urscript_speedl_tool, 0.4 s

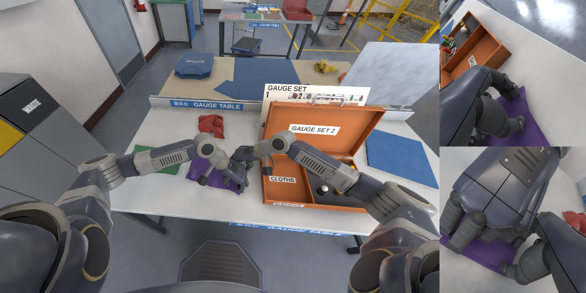R 91 589 337, 0 100 0, -95 0 30, 31, tips 15 24 125, 24 70 125, 6 70 125, -10 40 66, -21 39 60. L 56 589 256, 0 100 0, -96 -1 29, 31, tips 15 -23 125, 24 -69 126, 7 -70 125, -10 -40 66, -21 -39 60. Base. Head 5 52. Camera 606, 0 79 61, 100 0 0

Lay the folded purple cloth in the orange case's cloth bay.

speedl(in_tool([0.000, 0.000, 0.007, 0.00, 0.00, 0.00]), a=5) # right
rq_move(173) # right
set_thumb([0.000, 0.000, 0.000]) # right
set_index([0.000, 0.000, 0.000]) # right
set_middle([0.000, 0.000, 0.000]) # right
set_ring([0.000, 0.000, 0.000]) # right
set_little([0.000, 0.000, 0.000]) # right
speedl(in_tool([0.001, 0.000, 0.010, 0.00, -0.02, 0.02]), a=5) # left
rq_move(172) # left
set_thumb([0.000, 0.000, 0.000]) # left
set_index([0.000, 0.000, 0.000]) # left
set_middle([0.000, 0.000, 0.000]) # left
set_ring([0.000, 0.000, 0.000]) # left
set_little([0.000, 0.000, 0.000]) # left
set_base([0.000, 0.000, 0.000])
set_head([0.00, 0.00])
